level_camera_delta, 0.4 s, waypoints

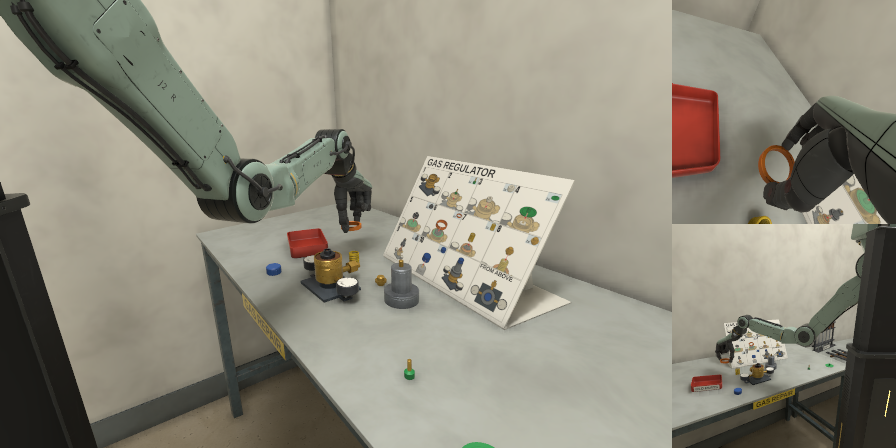R 24 334 1037, 0 100 0, 46 0 89, 34, tips 19 20 149, 20 92 150, 8 54 77, -13 50 69. Base. Camera 1235, -2 31 95, 100 6 0

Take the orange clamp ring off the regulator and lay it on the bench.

R510561530501500499485t501506499i501494499m500500500r500500500 B500500500
